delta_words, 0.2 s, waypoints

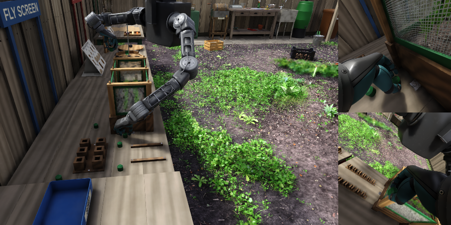R -401 404 1706, -1 100 0, 99 1 16, 16, tips 16 30 124, 23 62 126, 6 61 125, -10 43 56. L -233 733 1122, 2 97 26, 99 1 -13, 31, tips 15 -23 124, 24 -69 125, 6 -69 125, -10 -40 66. Base. Camera 1481, 1 47 88, 100 -2 0

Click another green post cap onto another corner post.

R right 20 near 25 tipaway 0 close 15t504532487i497479492m500483491r500499500 L down 6 tipnear 1 close 7t500496500i500504500m500504500r500499499 B500500500
